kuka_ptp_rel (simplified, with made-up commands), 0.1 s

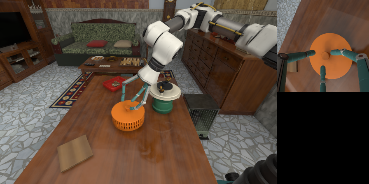R joints 122 54 -115 113 -106 65 63, 613 -205 105, 50 -1 -86, -86 0 -50, 49, tips 0 -30 200, 27 15 199, -27 16 200. Torso joints 258. Base. Camera 549 249 470, 4 -83 -56, -100 -5 0

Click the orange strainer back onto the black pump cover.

PTP_REL {A1 -0.82, A2 0.03, A3 -0.14, A4 0.10, A5 -0.97, A6 -0.49, A7 0.50}
GRIP(39.2)
